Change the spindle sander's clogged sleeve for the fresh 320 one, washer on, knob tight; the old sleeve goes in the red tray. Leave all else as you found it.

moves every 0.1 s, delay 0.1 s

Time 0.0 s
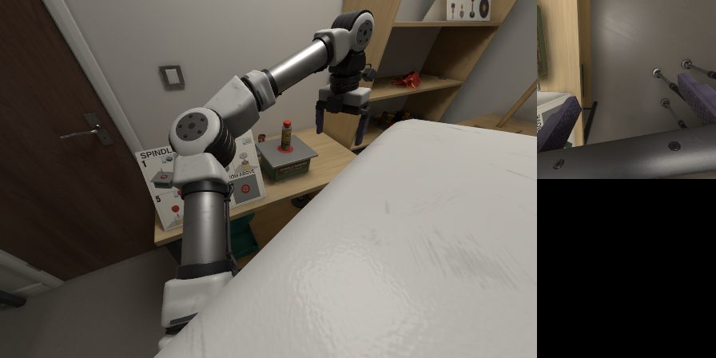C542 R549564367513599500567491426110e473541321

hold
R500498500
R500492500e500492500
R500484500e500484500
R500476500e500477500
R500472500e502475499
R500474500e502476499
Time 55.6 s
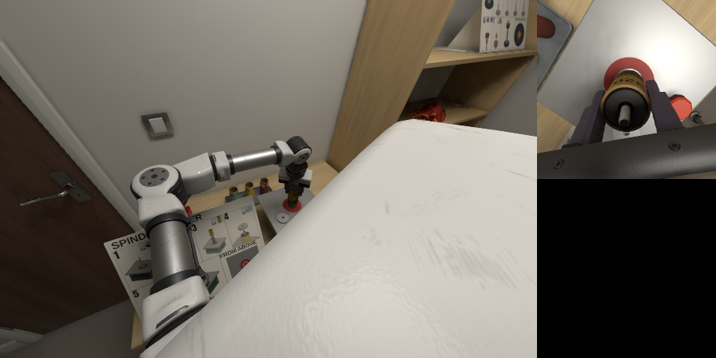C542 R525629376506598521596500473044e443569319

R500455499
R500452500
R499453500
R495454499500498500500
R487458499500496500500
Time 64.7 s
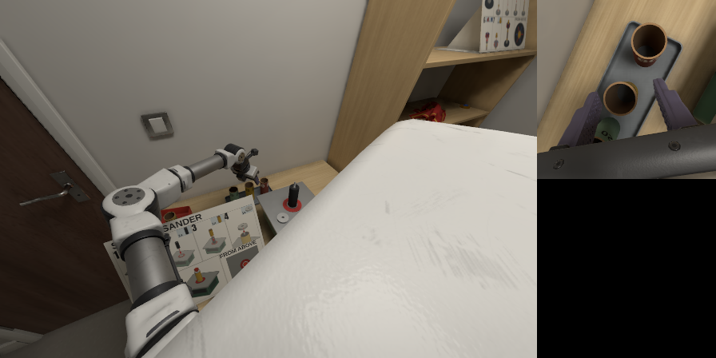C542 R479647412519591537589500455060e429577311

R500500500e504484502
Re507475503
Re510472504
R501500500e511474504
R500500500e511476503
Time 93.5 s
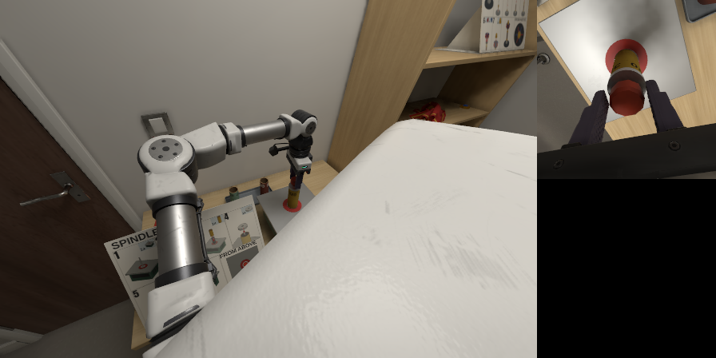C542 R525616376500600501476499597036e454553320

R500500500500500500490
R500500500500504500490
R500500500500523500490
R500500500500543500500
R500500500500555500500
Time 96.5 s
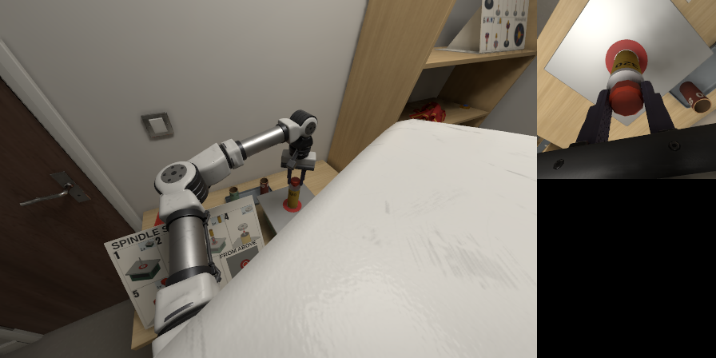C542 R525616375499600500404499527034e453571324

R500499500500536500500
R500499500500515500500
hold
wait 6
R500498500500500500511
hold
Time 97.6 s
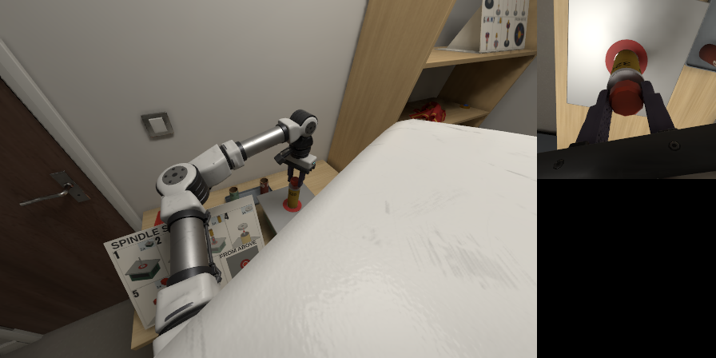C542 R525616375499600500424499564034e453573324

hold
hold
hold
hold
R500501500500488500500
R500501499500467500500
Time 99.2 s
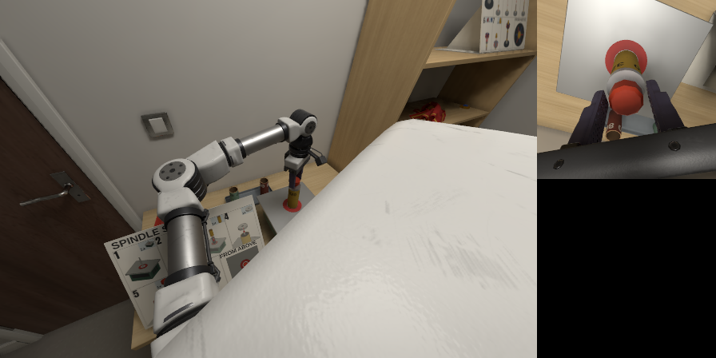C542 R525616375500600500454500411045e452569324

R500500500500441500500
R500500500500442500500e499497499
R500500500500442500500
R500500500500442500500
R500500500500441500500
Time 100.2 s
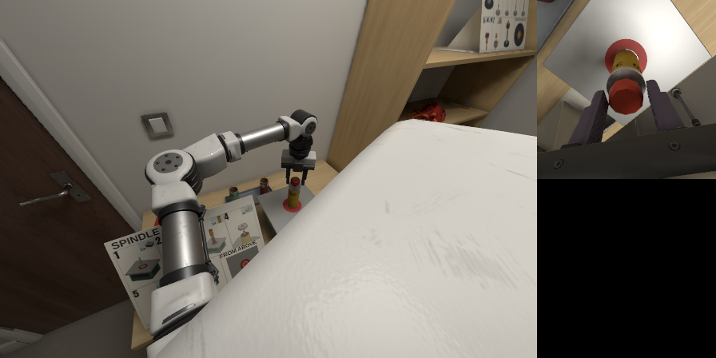C542 R525616375500600501600500497045e452562322

R500500500500442500500e501495499
R500500500500442499500
R500500500499442499500
R499500500499441500500
R500500500499441501500
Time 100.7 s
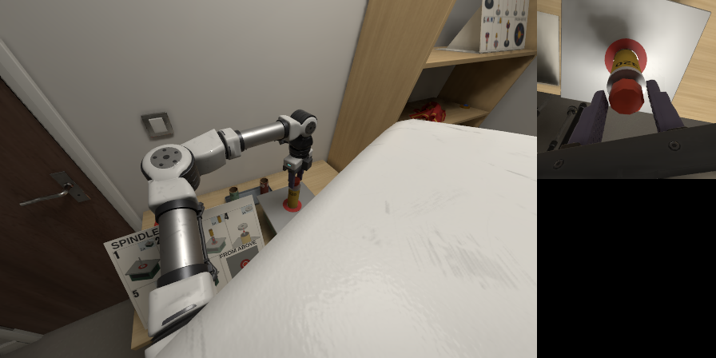C542 R525616375500600501555499583045e452558321

R500500500500442501500
R500500500500454500500
R500499500500475500500
R500500500
hold
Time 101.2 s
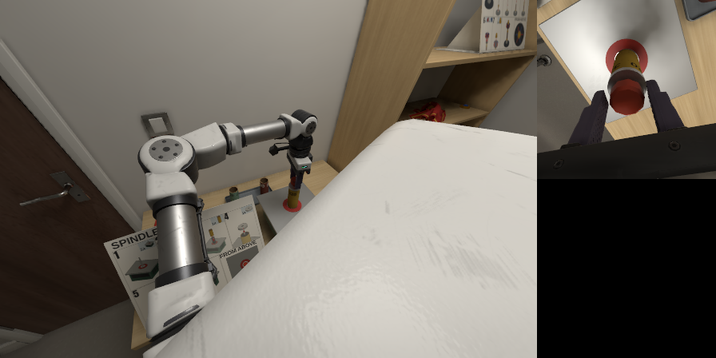C542 R525616375499600500477500597045e454554320

R500500500500501500460
R500500500500500500460
R500500500500500500460
hold
hold
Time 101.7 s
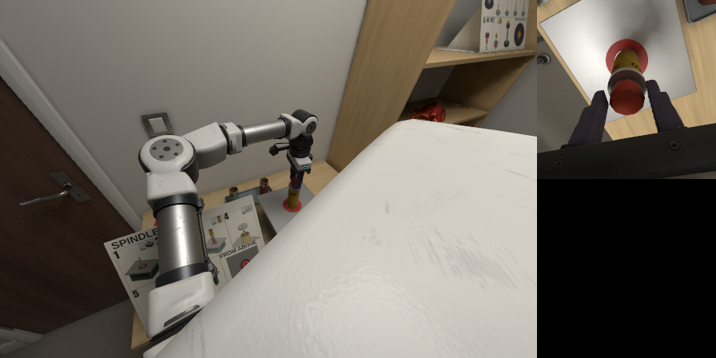C542 R525616375499600500476500597045e454553320

R500500499500500500466
hold
hold
R500500499500512500500
R500500499500534500500
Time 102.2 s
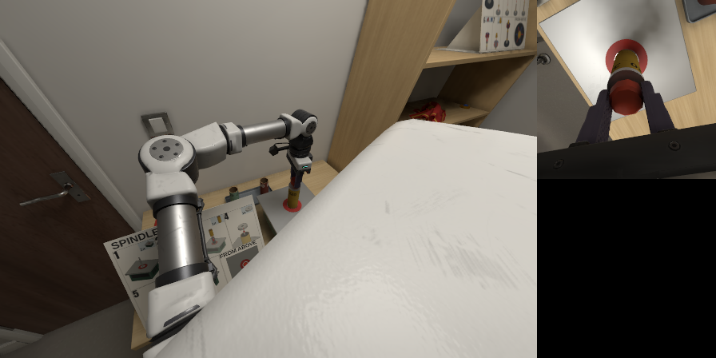C542 R525616375499600500477500597034e454553320

R500500499500551500500
R500500500500558499500
R500500500500559499500
R500500500501559499500
R500500500500559499500
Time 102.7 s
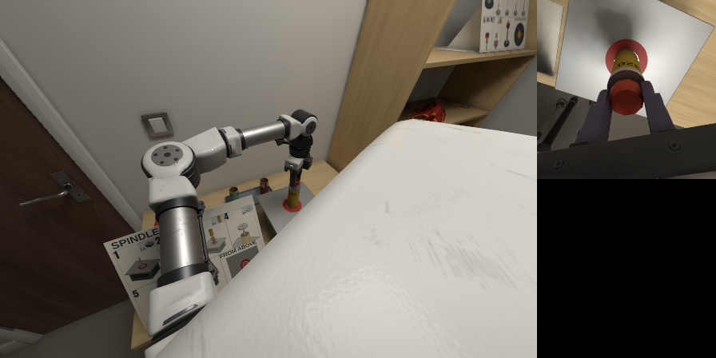C542 R525616376499600500560500580034e453557321

R500500500500559499500
R500500500501559499500
R500500500500558499500
R500500500500558499500
R500500500500558499500
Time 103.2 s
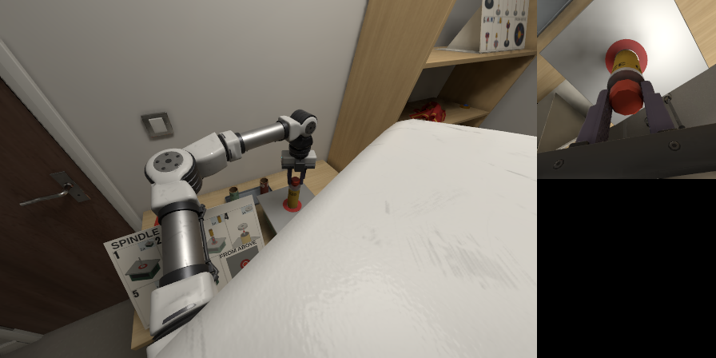C542 R525616375500600500600500491034e452562322

R500500500500559499500
R500500499500559499500
R500500499500558499500
R500500499500558499500e499511502
R500499499500558499500
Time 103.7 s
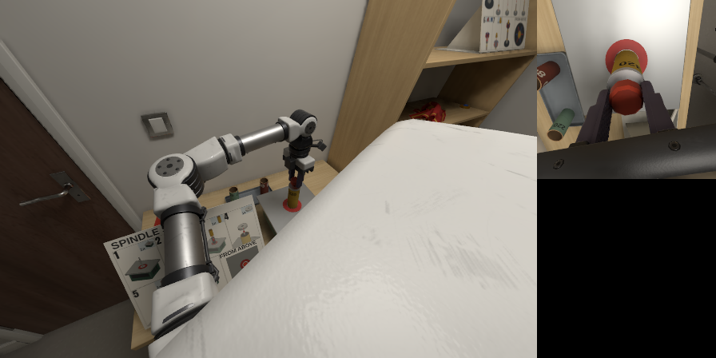C542 R525616375500600500546500411034e452565323

R500499499500559499500
R500500499500559499500
R500500499500559499500
R500500499500558499500
R500500499500558500500
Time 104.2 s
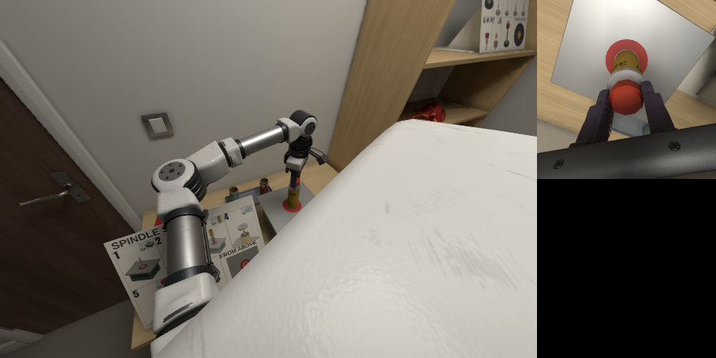C542 R525616375500600500449500414034e452569323

R500500499500559500500
R500500499500559500500
R500500499500558500500
R500499499500558500500
R500499499500559500500
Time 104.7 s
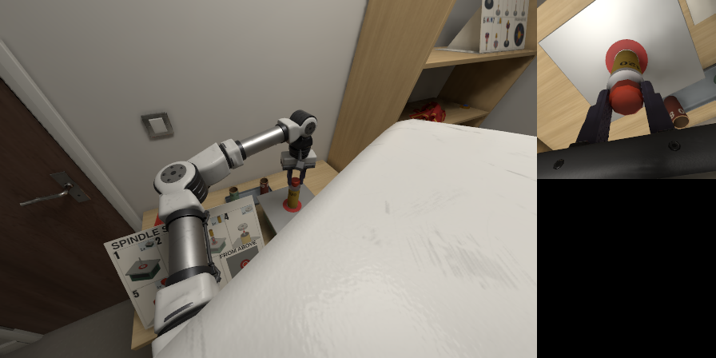C542 R525616375500600500400500497034e452571324

R500499499500559500500
R500499500500547500500e501506501
R500499500500525500500
hold
hold
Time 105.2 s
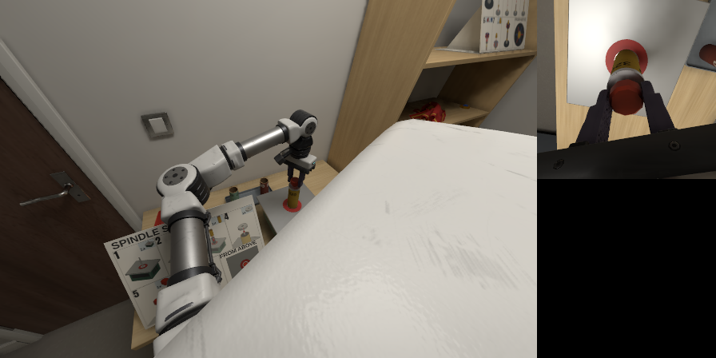C542 R525616375499600500424500565034e453573324

hold
R500499499500500500511
hold
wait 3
R500500500
R500501501500488500500
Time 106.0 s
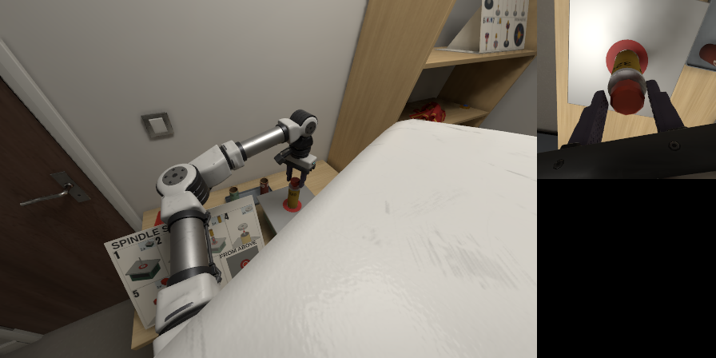C542 R525616375499600500424500565045e453573324

R500501500500466500500
R500500500500449500500
R500500500500443500500
R500500500500442500500
R500500500499441500500
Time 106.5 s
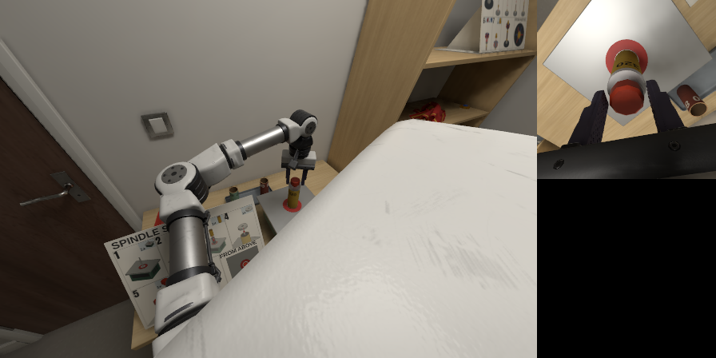C542 R525616375499600500400499502045e453572324

R500500500499441500500
R500500500500442500500e500499500
R500500500500442500500
R500500500500442500500
R500500500500441500500
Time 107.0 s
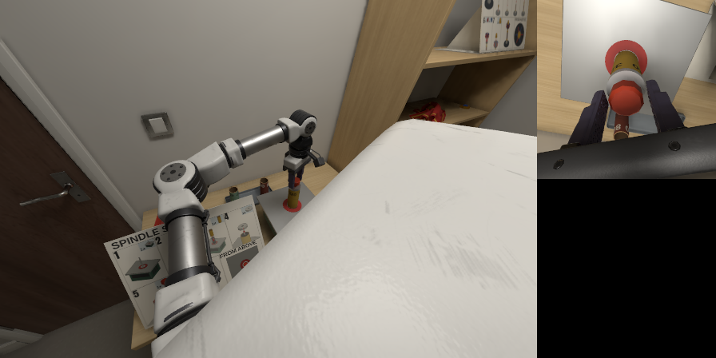C542 R525616375500600499446499416045e452570324

R500500500500442500500
R500500500500442500500
R500500500500442500500
R500500500500441500500
R500500500500441500500
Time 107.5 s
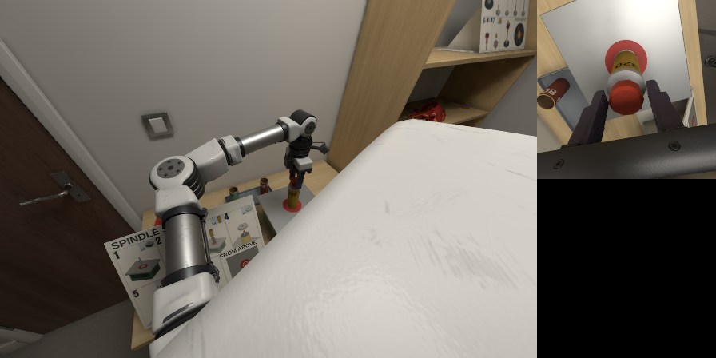C542 R525616375500600500542500409045e452567323

R500500500500442500500e500495499
R500499500500442500500
R500500500500442500500
R500500500500441500500
R500500500500442500500
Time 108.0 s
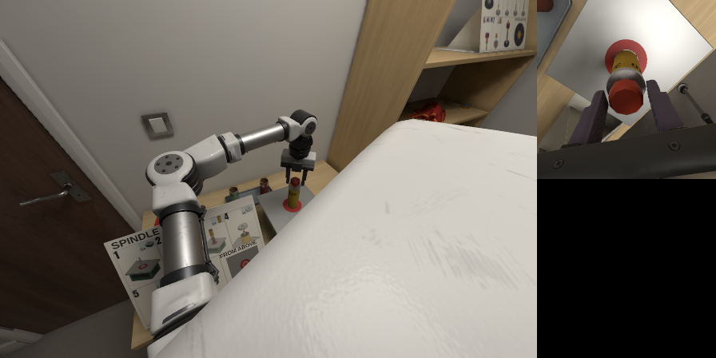C542 R525616375500600501599500487045e452564322

R500499500500442499500
R500500500500442500500e501494499
R500501500499441500500
R500500500499441500500
R500500500500442500500
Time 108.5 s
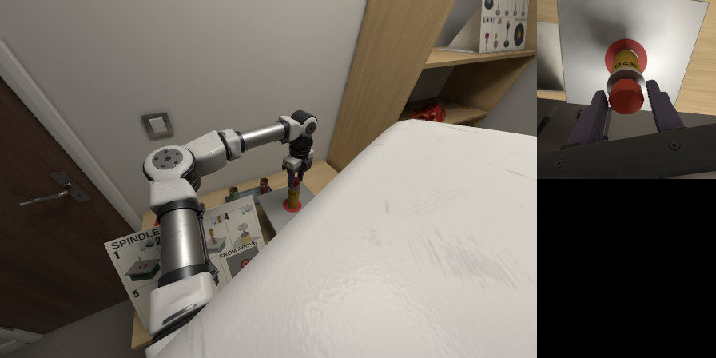C542 R525616375500600500563500577045e452560322

R500500500500442500500
R500500500500442500500
R499500500499453500500
R500499500500475500500
R500500500
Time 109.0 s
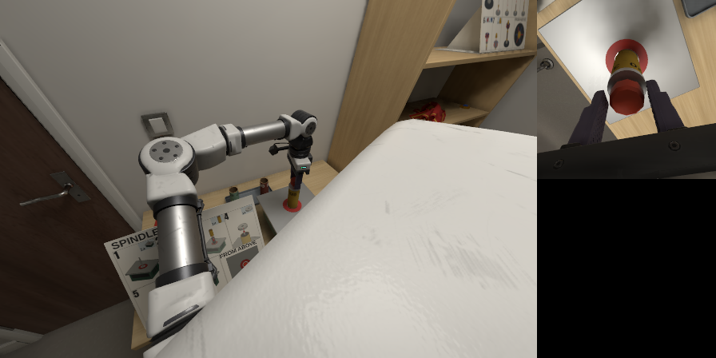C542 R525616375500600500478500598045e453555321

hold
R500500500500500500460
R500500500500500500460
R500500500500500500460
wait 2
R500500499499500500466
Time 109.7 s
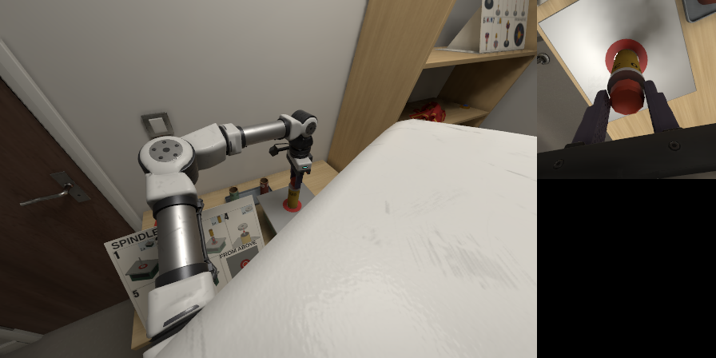C542 R525616376500600501476499597034e453554320

hold
hold
R500500499499512500500
R500500499500534500500
R500500499500551500500
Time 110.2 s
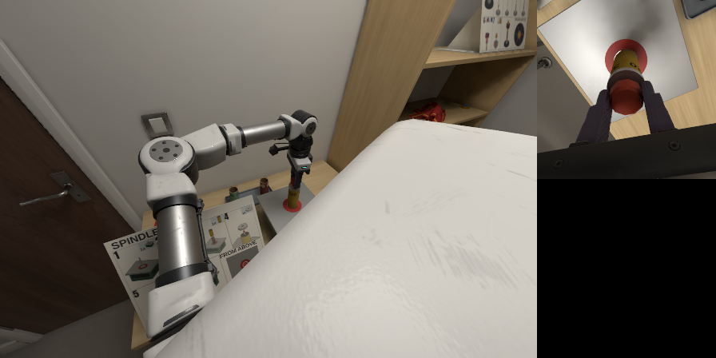C542 R525616376500600501486499599034e453554320

R500500499500558500500
R500500500500559500500
R500500500500559500500e498514503
R500500500500559500500
R500500500500559500500
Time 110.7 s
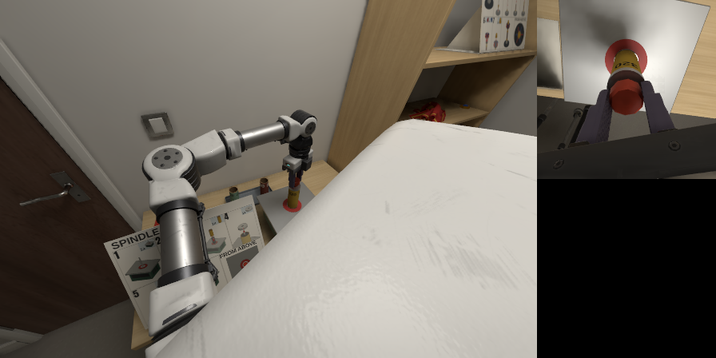C542 R525616376500600500575500566034e452559322

R500500500501558500500
R500500500501558500500
R500500500501558499500
R500500500501559499500
R500500500501559499500
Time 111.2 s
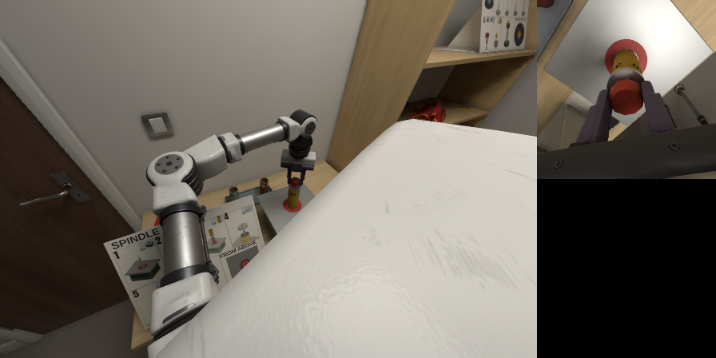C542 R525616375500600500596500472034e452564323

R500500500500559499500
R500500500500558499500
R500500500500558499500
R500500499500558499500
R500500499500559499500
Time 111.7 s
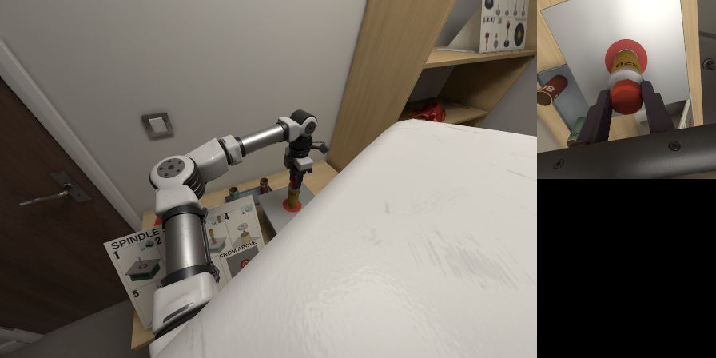C542 R525616375500600500527500404034e452567323

R500500499500559499500
R500500499500559499500
R500500499500558499500
R500500499500558499500
R500500499500558499500
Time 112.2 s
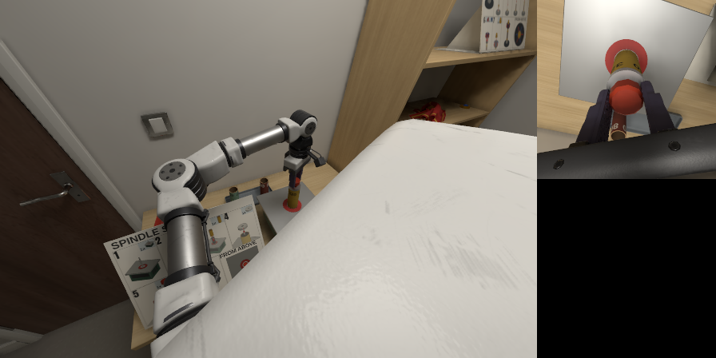C542 R525616375499600500433500426034e452569324

R500500499500559499500e501508502
R500500499500559499500
R500500499500559499500
R500500499500558500500
R500500499500558500500
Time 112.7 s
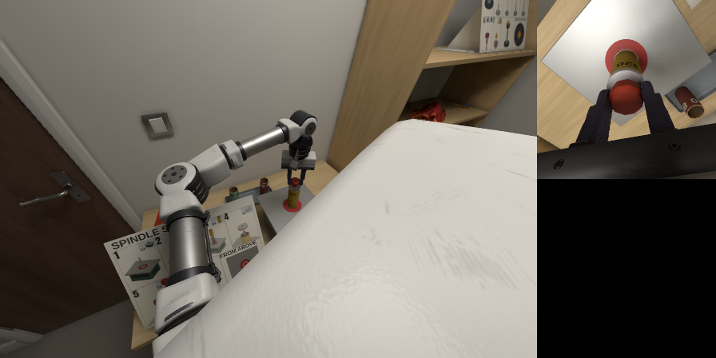C542 R525617375499600500402499518034e452572324

R500500499500546500500
R500500499500525500500
R500500499500508500500
hold
hold
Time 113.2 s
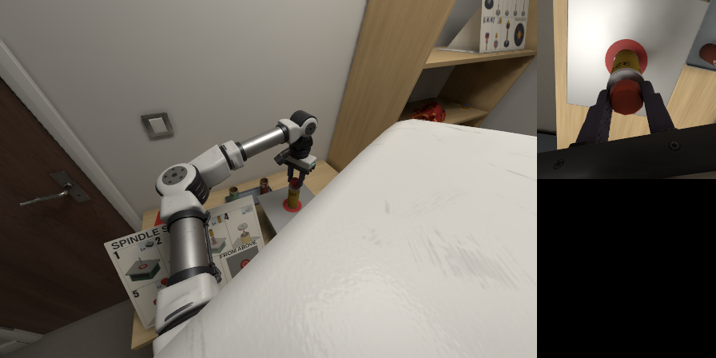C542 R525617375499600500424499565034e452573324

R500500499500500500511
hold
hold
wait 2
R500500500
R500500500500496500500
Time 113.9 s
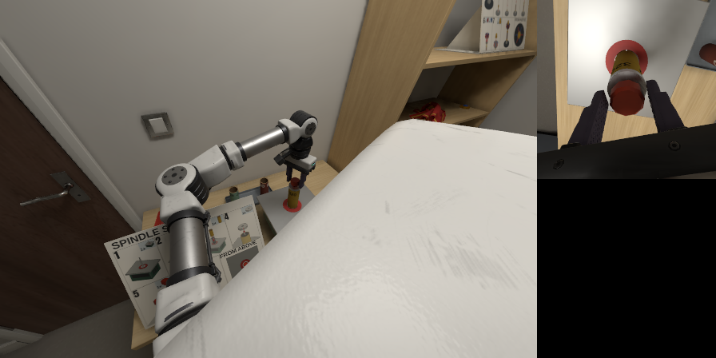C542 R525617375499600500424499565045e452573324

R500500500499478500500
R500500500499458500500
R500500500500447500500e500500500
R500500500500445500500
R500500500500444500500
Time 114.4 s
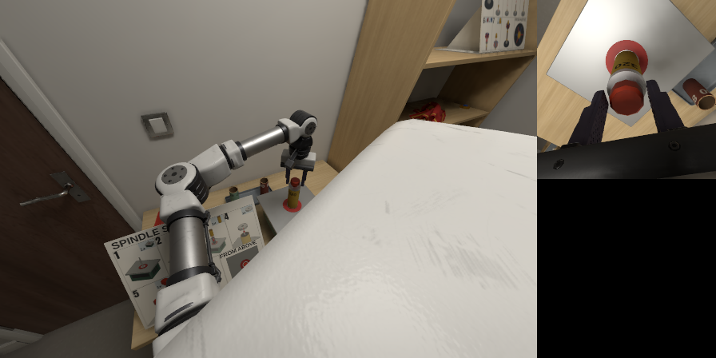C542 R525616375499600500401499514045e453572324

R500500501500444500500
R500500500500444500500
R500500500499444500500
R500499500499444500500
R500500500500444500500
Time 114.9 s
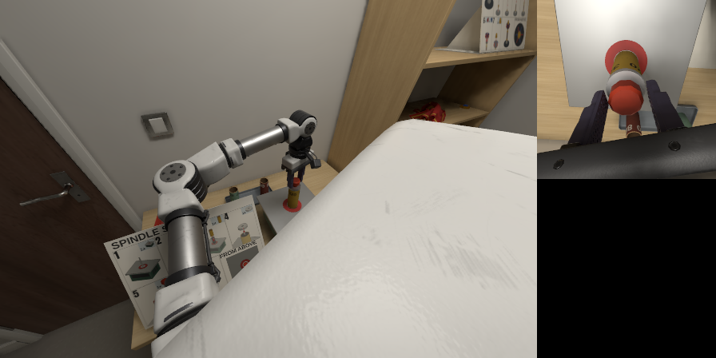C542 R525616375500600499432499426045e452570324

R500500500500444500500e498499499
R500500500500444500500
R500500500500444500500
R500500500500444500500
R500500500500444500500
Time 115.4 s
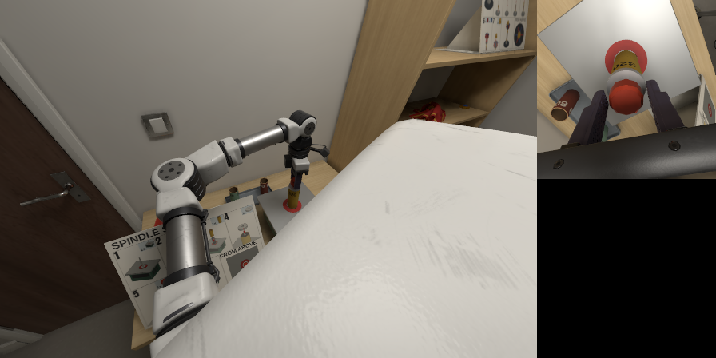C542 R525617375500600500522500403045e452569323

R500500500500445500500
R500500500500445500500
R500500500500444500500
R500500500499444500500
R500500500499444500500e500497499
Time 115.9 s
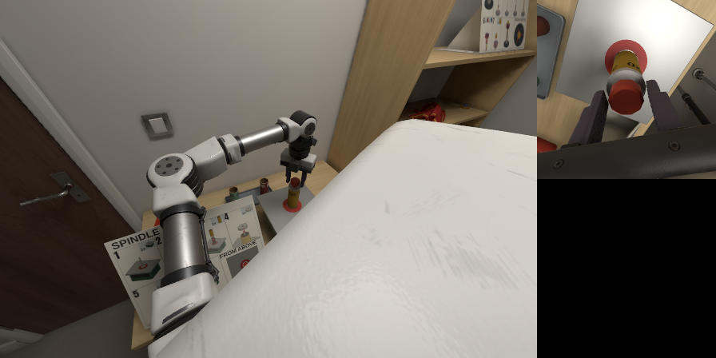C542 R525617375500600501593500463045e452565323

R500500500500444500500
R500500500500444500500
R500500500500444500500
R500500500500444500500
R500500500500444500500
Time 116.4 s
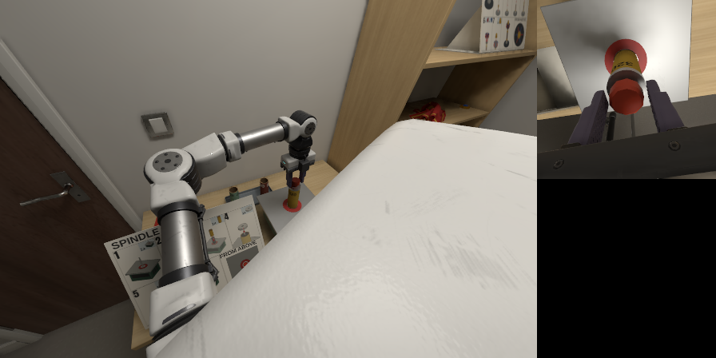C542 R525616375500600501583500555045e452562322

R500500500500448500500
R500500500499466500500
R500500500499486500500
hold
R500500500500500500460
